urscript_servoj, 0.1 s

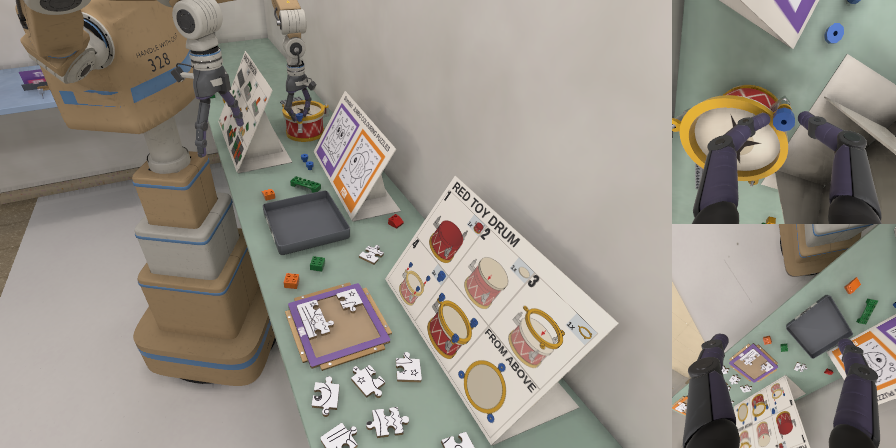R joints 138 38 -122 118 -73 32 86, 338 -286 338, 0 0 -100, 21 98 0, 126, tips 0 -74 146, 0 74 147. L joints 100 40 -125 108 -60 -1 -146, 355 303 117, 0 0 -100, -52 -86 0, 32, tips 0 25 146, 0 -24 147. Torso joints 581. Base. Camera 729 -1078 765, -14 77 -63, 99 16 -2
servoj([2.4155, 0.6717, -2.1331, 2.0655, -1.2790, 0.5535, 1.4999]) # right
rq_move(0) # right
set_thumb([0.000, -0.074, 0.146]) # right
set_index([0.000, 0.074, 0.147]) # right
servoj([1.7538, 0.6917, -2.1901, 1.8839, -1.0508, -0.0231, -2.5420]) # left
rq_move(190) # left
set_thumb([0.000, 0.025, 0.146]) # left
set_index([0.000, -0.024, 0.147]) # left
set_torso([0.581])
set_base([0.000, 0.000, 0.0000])

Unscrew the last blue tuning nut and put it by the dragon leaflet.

servoj([1.7545, 0.6912, -2.1923, 1.8827, -1.0494, -0.0219, -2.5635]) # left
rq_move(189) # left
set_thumb([0.000, 0.024, 0.146]) # left
set_index([0.000, -0.024, 0.146]) # left
